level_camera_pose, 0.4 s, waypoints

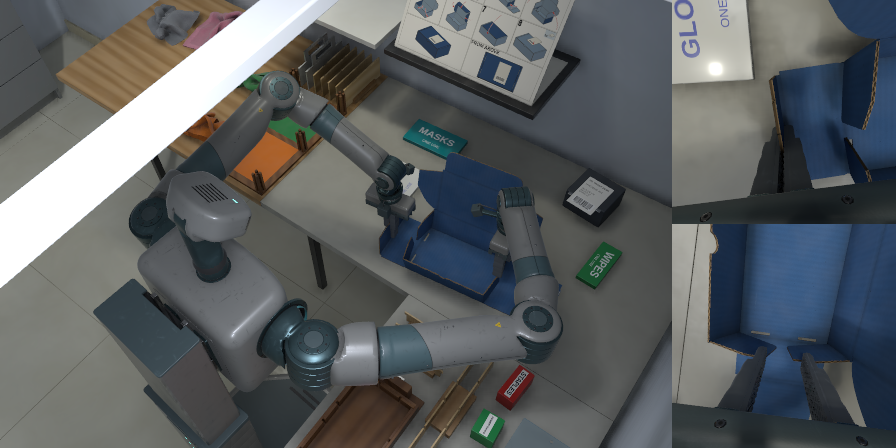R 304 1511 938, 0 100 -1, 53 1 85, 45. L 27 1576 1104, 2 100 0, 85 -2 -52, 2. Base. Camera 1598, -7 81 58, 100 8 0
R576878485500600499553501585045 L507894526502600500585498448002 B500500500

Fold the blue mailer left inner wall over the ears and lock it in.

R576881484499600498553502585047 L507891526500600500585500448000 B501500500
